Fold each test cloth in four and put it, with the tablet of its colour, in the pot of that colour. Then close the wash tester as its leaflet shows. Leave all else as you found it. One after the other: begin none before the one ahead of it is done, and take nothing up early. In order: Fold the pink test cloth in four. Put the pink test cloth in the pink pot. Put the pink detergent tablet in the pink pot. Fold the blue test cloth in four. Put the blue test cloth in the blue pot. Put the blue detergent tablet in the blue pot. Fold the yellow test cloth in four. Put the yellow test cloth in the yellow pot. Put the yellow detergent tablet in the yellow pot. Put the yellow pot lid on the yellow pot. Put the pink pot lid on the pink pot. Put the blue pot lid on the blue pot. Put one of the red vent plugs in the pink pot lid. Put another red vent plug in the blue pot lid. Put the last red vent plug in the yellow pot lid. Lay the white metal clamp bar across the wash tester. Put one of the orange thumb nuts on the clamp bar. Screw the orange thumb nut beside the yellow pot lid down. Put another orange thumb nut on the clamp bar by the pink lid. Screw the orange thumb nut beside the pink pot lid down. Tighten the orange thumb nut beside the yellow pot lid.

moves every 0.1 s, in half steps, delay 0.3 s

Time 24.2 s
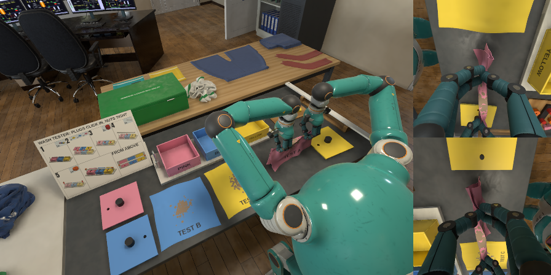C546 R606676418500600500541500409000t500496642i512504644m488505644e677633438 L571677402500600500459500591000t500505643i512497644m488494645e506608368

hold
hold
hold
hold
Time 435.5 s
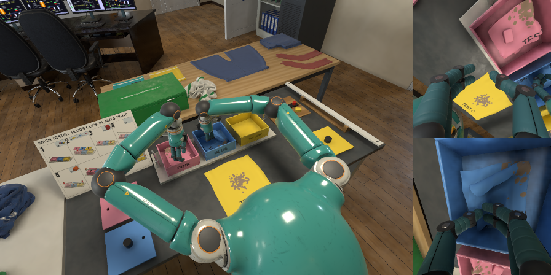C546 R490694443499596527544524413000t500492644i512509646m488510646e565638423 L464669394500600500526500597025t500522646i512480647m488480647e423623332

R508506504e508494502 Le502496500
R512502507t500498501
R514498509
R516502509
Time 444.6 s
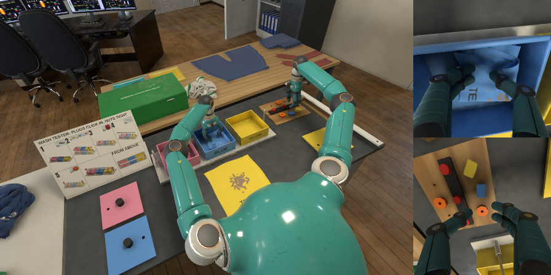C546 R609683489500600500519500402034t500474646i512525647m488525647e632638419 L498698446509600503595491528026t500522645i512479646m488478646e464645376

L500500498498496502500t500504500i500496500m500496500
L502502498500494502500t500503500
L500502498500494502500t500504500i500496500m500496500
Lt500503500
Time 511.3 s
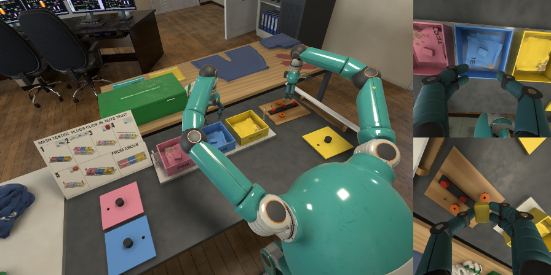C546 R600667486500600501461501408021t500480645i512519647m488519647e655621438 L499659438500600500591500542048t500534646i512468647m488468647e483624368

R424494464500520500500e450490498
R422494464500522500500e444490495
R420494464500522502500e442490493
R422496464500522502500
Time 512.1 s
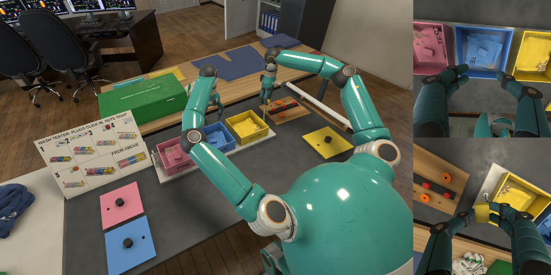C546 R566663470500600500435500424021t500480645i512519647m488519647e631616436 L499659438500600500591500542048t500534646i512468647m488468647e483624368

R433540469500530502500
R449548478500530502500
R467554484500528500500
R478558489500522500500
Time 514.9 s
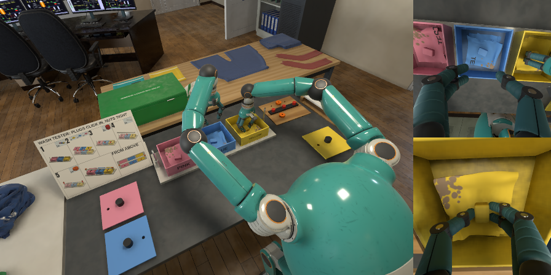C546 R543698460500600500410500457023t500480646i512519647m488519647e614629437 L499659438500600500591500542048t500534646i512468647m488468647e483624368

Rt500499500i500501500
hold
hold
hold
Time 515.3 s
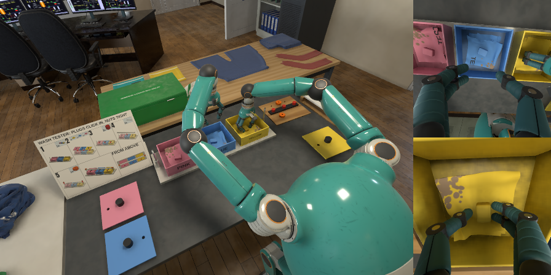C546 R544698460500600500410500457034t500474646i512525647m488525647e614629437 L499659438500600500591500542048t500534646i512468647m488468647e483624368

R500496500
R500486500
R500470502
R500454502e500476490
R500440500i500501500
R500428498
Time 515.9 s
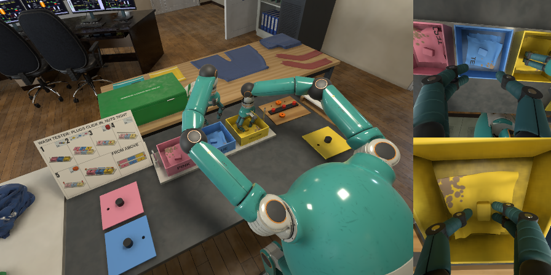C546 R544694460500600500410500457034t500474646i512525647m488525647e614628436 L499659438500600500591500542048t500534646i512468647m488468647e483624368

R506424494t500498500i500502500m500501500
R511424488
R517428483t500498500i500502500m500502500e517460485
R519436479e521460485
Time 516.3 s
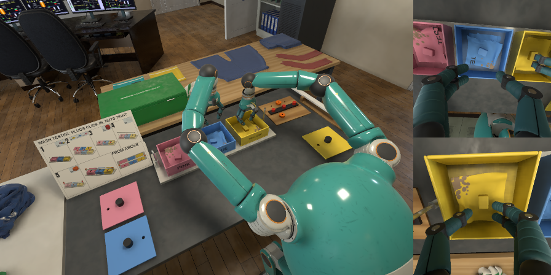C546 R544680459500600500410500457035t500473646i512526647m488526647e614622434 L499659438500600500591500542048t500534646i512468647m488468647e483624368

R517452479t500499500
R513470487m500501500
R506484492500500500500
hold
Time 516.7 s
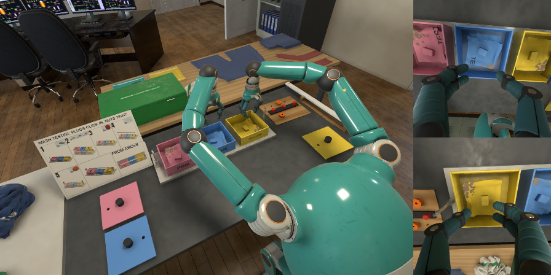C546 R548666455500600500410500457039t500472646i512528647m488527647e618614431 L499659437500600500591500542048t500534646i512468647m488468647e483624368

hold
hold
R506500498500504500500
R516500497500508500500t500499500i500501500
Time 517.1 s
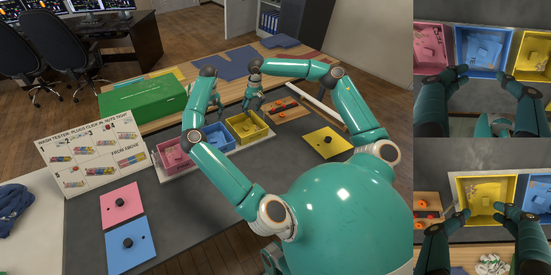C546 R549664454500600500410500457040t500471646i512528647m488528647e619613431 L499659438500600500591500542048t500534646i512468647m488468647e483624368

R530500491500516500500
R545500488500524500500m500501500
R555500487500528500500
R563502485498532500500t500499500i500501500m500501500
R565500483498534500500m500501500
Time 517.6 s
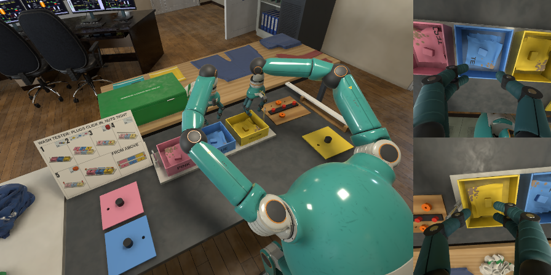C546 R554664453500600500406500466041t500470646i512528647m488528647e627611432 L499659438500600500591500542048t500534646i512468647m488468647e483624368

R565500481500534500500t500499500i500501500m500501500e570502505
R565502483500534498500i500501500m500501500e568508505
R567502483498534498500t500499500i500501500m500501500e566510503
R565500483498534500500m500501500e566510499
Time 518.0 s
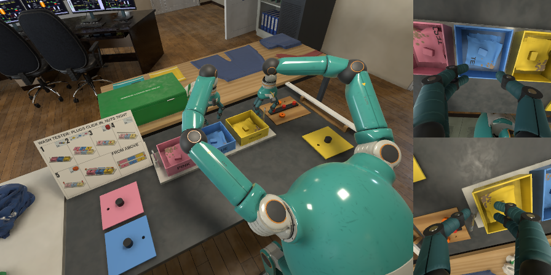C546 R567664449499600500401499489042t500470646i512529647m488529647e642609433 L499659438500600500591500542048t500534646i512468647m488468647e483624368

R567502483498534500500t500499500i500501500m500502500e566520501
R567502483500532498500t500499500i500501500m500501500
R567504485500532498500t500499500i500501500m500501500
R567504483498534500500e565520489
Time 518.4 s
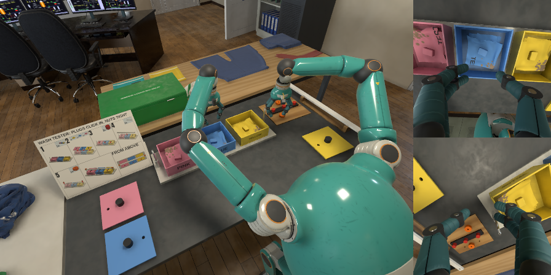C546 R582665446499600500401499515044t500469646i512530647m488530647e657612433 L499659438500600500591500542048t500534646i512468647m488468647e483624368

R569504483498534500500t500499500i500501500m500501500e567526489
R571506485500534498500
R571508483500534498500t500499500i500501500m500501500
R571512483498534500500
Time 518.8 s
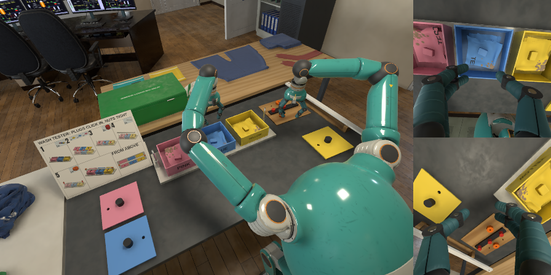C546 R596666442500600500408500540046t500468646i512531647m488531647e672616430 L499659437500600500591500542048t500534646i512468647m488468647e483624368

R571514483498532500500t500499500i500501500m500501500
R571516483500532498500
R571518485500534498500t500499500i500501500m500501500
R569522485500534500500
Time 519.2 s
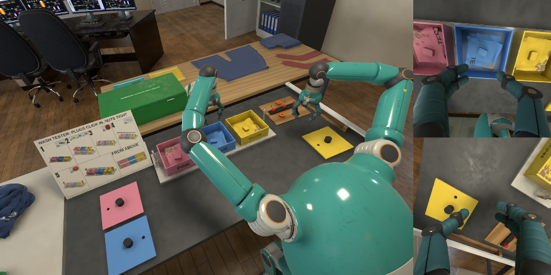C546 R612668439499600500422499562047t500467646i512531647m488532647e687621424 L499659438500600500591500542048t500534646i512468647m488468647e483624368

R567526485498534500500i500501500m500501500
R565528485498534498500
R561530487500532498500
R551540488500524500500
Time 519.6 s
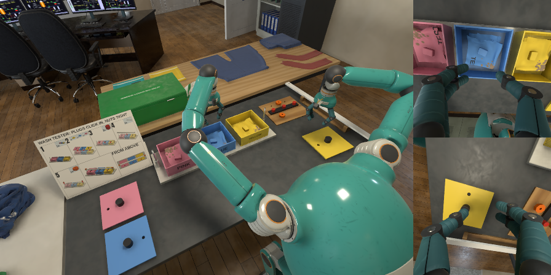C546 R627672435499600500440499580049t500466646i512532647m488532647e700629416 L499659438500600500591500542048t500534646i512468647m488468647e483624368

R540548492500518500500
R528540495500512498500
R516524497500506498500
R506512498500502500500
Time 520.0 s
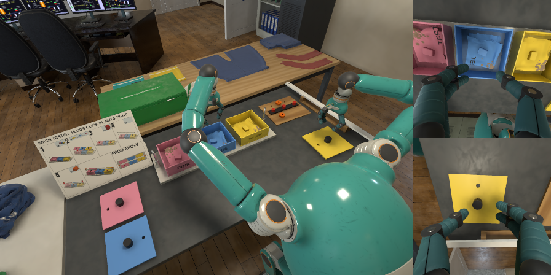C546 R640680433499600500458500591049t500466646i512533647m488533647e710636406 L499659438500600500591500542048t500534646i512468647m488468647e483624368

hold
hold
R500500500
R500502500
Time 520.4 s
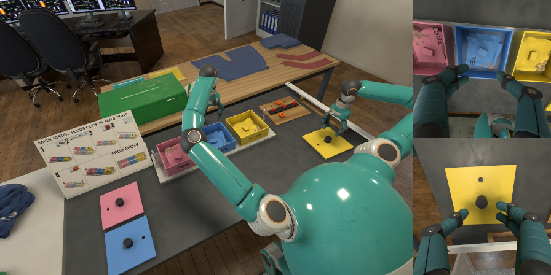C546 R643685432500600500462500593049t500466646i512533647m488533647e711638404 L499659438500600500591500542048t500534646i512468647m488468647e483624368

R502516500
R504530500
R506536502
R504536502i500499500m500499500
R504536500
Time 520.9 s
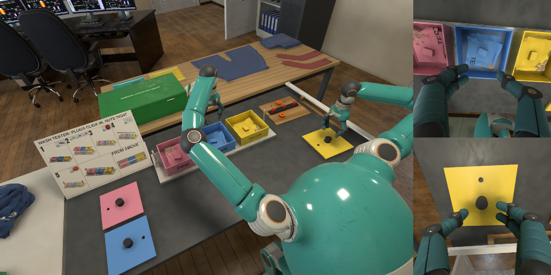C546 R643689432500600500462500593049t500466646i512533647m488533647e712638403 L499659438500600500591500542048t500534646i512468647m488468647e483624368

R504534500
R502520500
hold
hold
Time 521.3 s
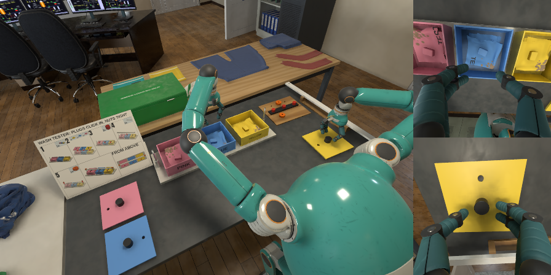C546 R644696432500600500462500593049t500466646i512532647m488532647e712638402 L499659438500600500591500542048t500534646i512468647m488468647e483624368

R500508500t500501500i500499500m500499500
R500516500
R502518500t500504499i500496499m500497499
R502518500t500502500i500499500m500498500
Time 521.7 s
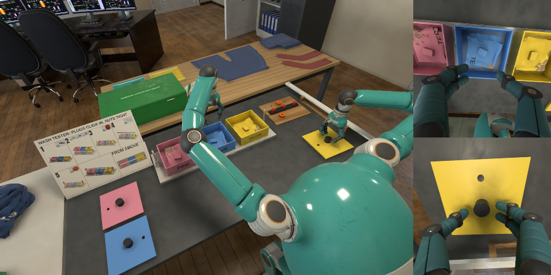C546 R644698432500600500462500593048t500466646i512532647m488532647e712639402 L499659438500600500591500542048t500534646i512468647m488468647e483624368

R500520498t500503500i500497500m500497500
R500518498t500500501i500501500m500500501
R500510500
Rt500499500
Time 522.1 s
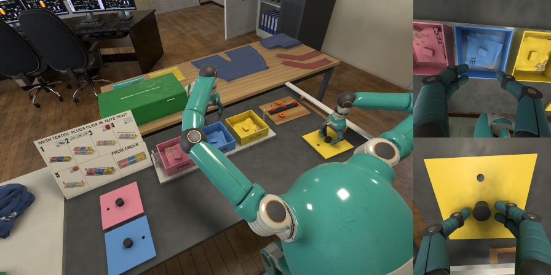C546 R644702432500600500462500593043t500469645i512530647m488530646e712639402 L499659438500600500591500542048t500534646i512468647m488468647e483624368

hold
Rm500502500
Rt500504500i500497500m500497500
Ri500496500m500496500
hold
Rt500505500i500496500m500496500
Ri500496500m500496500
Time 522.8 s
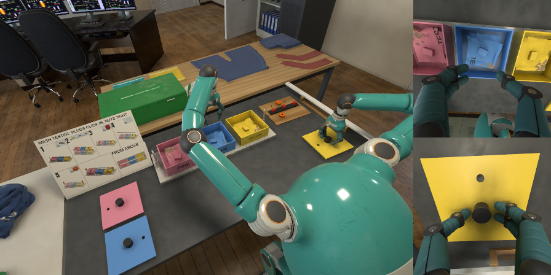C546 R644702432500600501462499593040t500471645i512528646m488528646e712638402 L499659437500600500591500542048t500534646i512468647m488468647e483624368

Rt500505500
Rt500505500i500496501m500496501
Rt500505500m500496501
Rt500505500i500496501
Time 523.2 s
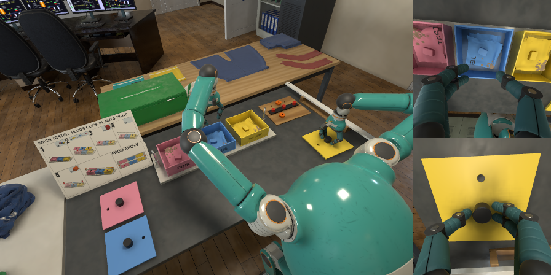C546 R644702432500600500462500592034t500473645i512524646m488524646e712638402 L499659437500600500591500542048t500534646i512468647m488468647e483624368

Rt500501500i500495500m500495500
Ri500495500m500495500
Ri500495500m500495500
Ri500499500m500495500
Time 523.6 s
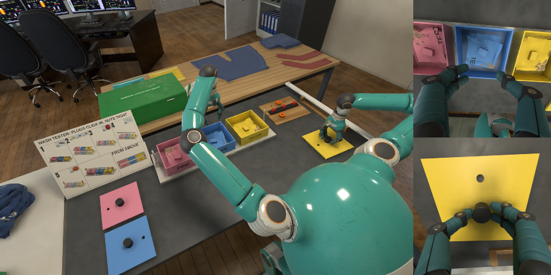C546 R644702432500600501462499592029t500475646i512521647m488521647e712638402 L499659437500600500591500542048t500534646i512468647m488468647e483624368

Rt500501500m500495500
Rt500504499i500497499m500498499
Rt500513496i500491497m500492497
Rt500520493i500485495m500486495
Rt500522492i500483494m500484494
R502508498
hold
Rt500520492
hold
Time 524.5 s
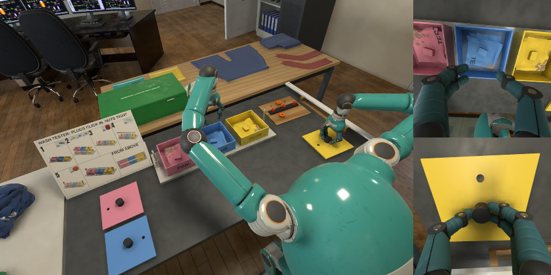C546 R644703432500600501462499592023t500477645i512518646m488517646e712638402 L499659437500600500591500542048t500534646i512468647m488468647e483624368

hold
R502498500
R500484500
R496460502500498500500
R492442504500496500500
R484436505500486500500
R476440507500476500500
R464444506500472500500
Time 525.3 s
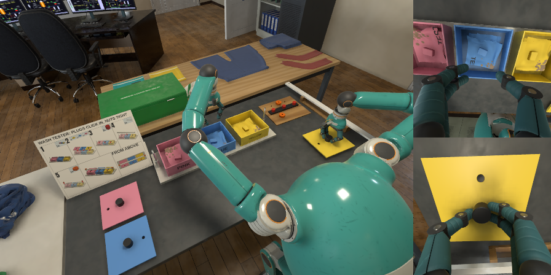C546 R644697433500600500461500592023t500477645i512518646m488516646e712638403 L499659438500600500591500542048t500534646i512468647m488468647e483624368

R452448508500470500500
R439450509500468500500
R432454509500466500500
R424458508500468500500
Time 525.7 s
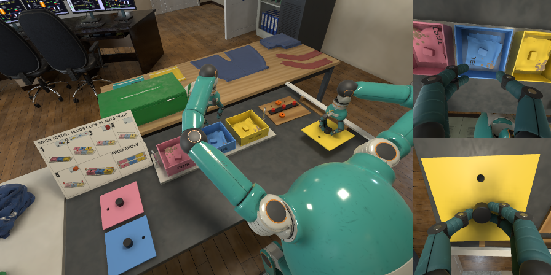C546 R637684434500600500446500584023t500477645i512518646m488516646e706634410 L499659438500600500591500542048t500534646i512468647m488468647e483624368

R420462508500468500500e430460549
R417468510500468500500e428460543
R419470510500468502500
R421476510500468502500
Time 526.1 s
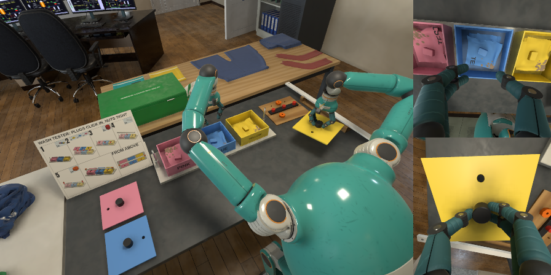C546 R622674436500600500427500568023t500477645i512518646m488516646e692626422 L499659438500600500591500542048t500534646i512468647m488468647e483624368

R425482510500468500500
R429486511500468500500
R433490511500468502500
R436492509500468502500e439484515
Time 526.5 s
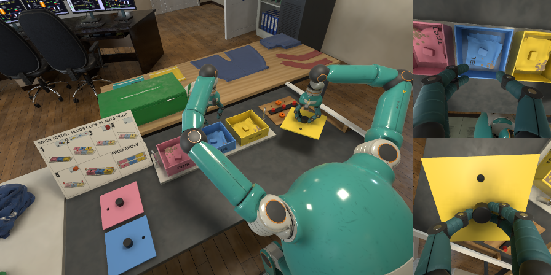C546 R605668438500600500412500548023t500477645i512518646m488516646e676620430 L499659438500600500591500542048t500534646i512468647m488468647e483624368

R434492509502468500500e437488515
R434492509502468500500e435494515
R434494509500468502500e437498513
R436492509500468502500e438498509
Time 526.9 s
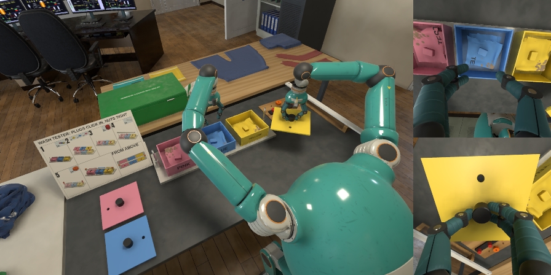C546 R590666440500600500403500525023t500477645i512518646m488516646e661617434 L499659438500600500591500542048t500534646i512468647m488468647e483624368

R436494509500468500500e436500507
R435494513500468500500e434502505
R435496517502468502500e436504503
R437498519502468502500e436508501
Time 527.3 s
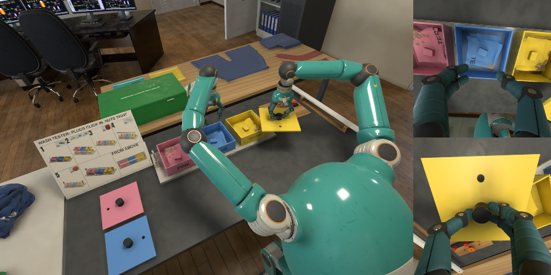C546 R575665442500600500400500500023t500477645i512518646m488516646e647617437 L499659438500600500591500542048t500534646i512468647m488468647e483624368

R437498523500468500500e432512499
R434502533500472500500e428512495
R432508541502478502500e426516492
R436520547502482502500e426522490
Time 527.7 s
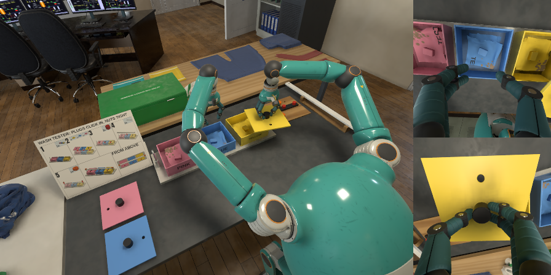C546 R561664446500600500403500476023t500477645i512518646m488516646e632619437 L499659438500600500591500542048t500534646i512468647m488468647e483624368

R444532547502484500500
R464544536502490500500
R483548521
R496542510
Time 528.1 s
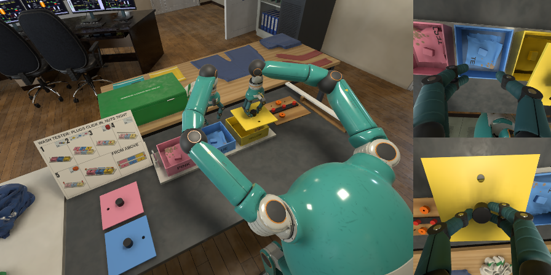C546 R547667455500600500408500460023t500477645i512518646m488516646e616624435 L499659438500600500591500542048t500534646i512468647m488468647e483624368

R500528502
R500514500
hold
hold
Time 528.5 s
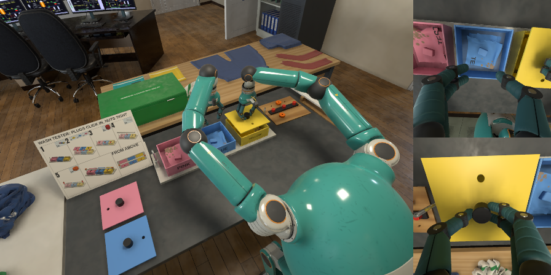C546 R543677459500600500410500457023t500477645i512518646m488516646e614629436 L499659438500600500591500542048t500534646i512468647m488468647e483624368

hold
R504504498500498500500
R504512496
R502514498
